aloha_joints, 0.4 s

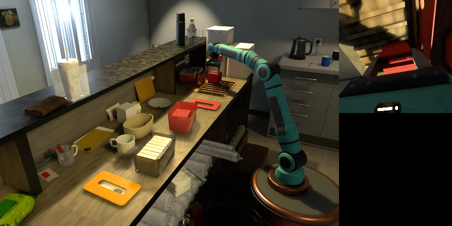R joints 31 24 64 0 92 59, 773 -426 104, 0 0 -100, 100 -1 0, 82. Base. Camera 90 1648 774, 42 -80 -43, -89 -46 -2
[0.539, 0.412, 1.121, -0.003, 1.603, 1.038, 0.74, 0.000, 0.000, 0.000]

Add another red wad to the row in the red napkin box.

[0.500, 0.399, 1.021, -0.002, 1.718, 1.077, 0.73, 0.000, 0.000, 0.000]
